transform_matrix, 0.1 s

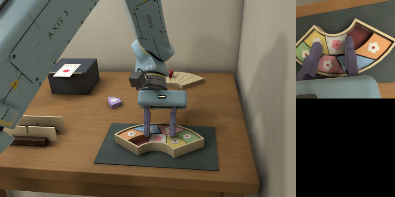R 434 -183 38, -70 -2 -71, -5 100 1, 42. Camera -90 -276 403, 87 15 -47, 15 -99 -5
matrix: -0.708 -0.046 -0.704 0.434 -0.041 0.999 -0.023 -0.183 0.705 0.013 -0.709 0.038; gripper: 0.042

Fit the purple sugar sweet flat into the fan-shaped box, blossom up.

matrix: -0.715 0.033 -0.698 0.442 0.017 0.999 0.030 -0.179 0.699 0.009 -0.715 0.049
